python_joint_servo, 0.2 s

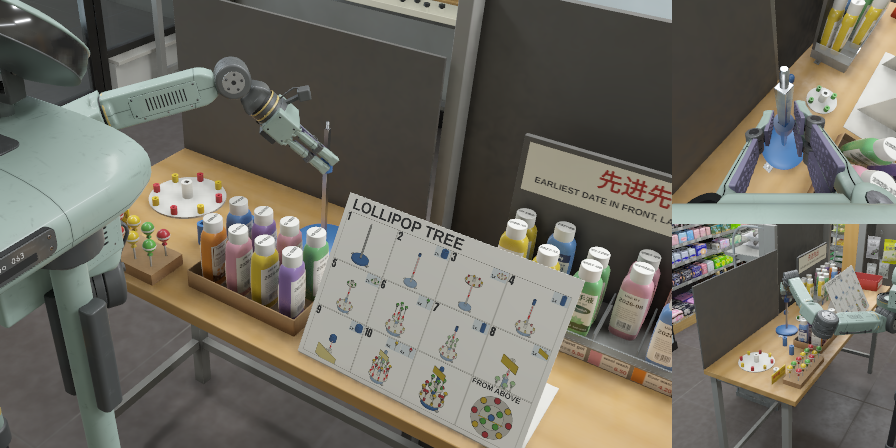R joints -60 98 74 105 70 57 11, 793 -95 216, 40 -61 -68, -84 -54 0, 24. Torso joints 620. Base. Camera -383 -745 946, 74 39 -55, 49 -87 4
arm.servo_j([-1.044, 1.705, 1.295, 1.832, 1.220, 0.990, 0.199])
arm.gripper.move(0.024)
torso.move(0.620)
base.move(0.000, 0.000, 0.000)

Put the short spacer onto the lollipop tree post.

arm.servo_j([-1.057, 1.651, 1.365, 1.872, 1.282, 0.934, 0.205])
arm.gripper.move(0.017)
